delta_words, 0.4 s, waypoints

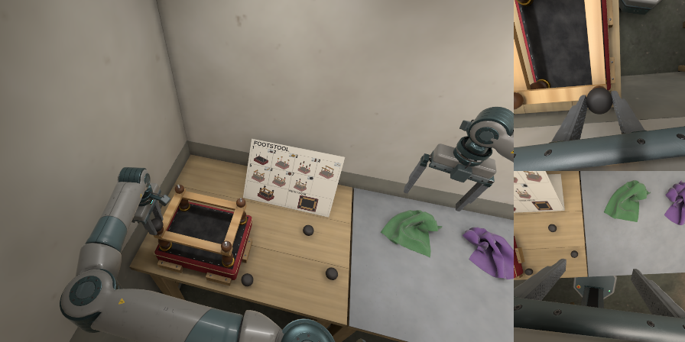R 517 660 472, 0 100 0, 91 0 -42, 128. L -336 919 515, 0 100 0, -17 0 -99, 48. Base. Camera 1176, 2 76 64, 100 -3 0

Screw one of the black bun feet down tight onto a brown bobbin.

R right 0 L down 2 cw 54 close 10 B500500500
